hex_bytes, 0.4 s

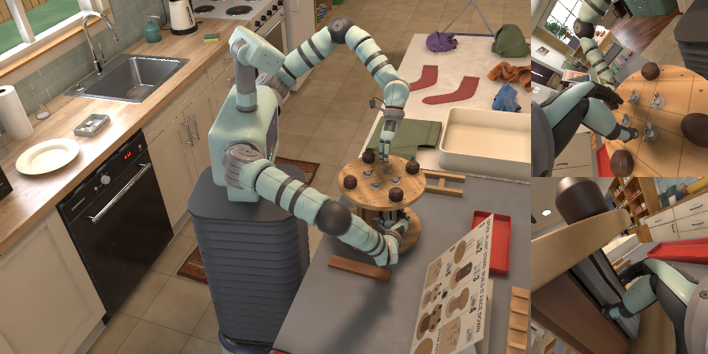R 290 1113 1202, -22 28 94, 97 0 23, 47, tips 12 10 104, 17 69 105, 3 70 105. L 286 933 1301, 1 100 0, 36 0 93, 49, tips 13 -8 105, 18 -70 105, 4 -70 106. Base. Camera 1234, -7 60 80, 99 11 0

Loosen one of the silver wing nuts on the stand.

7FD80681480080080084780A84D7FF8047AA7FC7FF7BC8017FE7FA800800800800645800800800800800800800800800800800800
